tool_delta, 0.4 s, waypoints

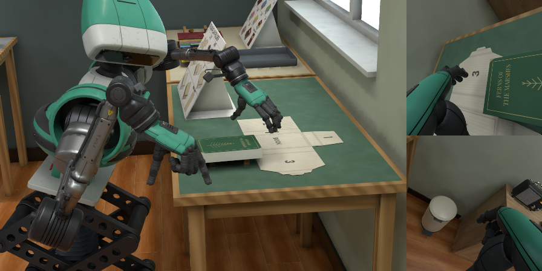R -69 556 1271, 0 100 0, 100 0 -7, 72, tips 15 -12 123, 15 105 124, 6 44 75, -9 40 67, -21 39 59. L 123 676 1929, 4 99 10, -71 -4 70, 96, tips 15 31 111, 21 -125 111, 4 -125 112, -13 -125 109, -29 -121 88. Base. Camera 760, -1 34 94, 100 4 0

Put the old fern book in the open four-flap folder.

R500500500500500500501t500500500i500500500m500500500r500500500l500500500 L572516488505508551500t500500500i500500500m500500500r500500500l500500500 B500500500
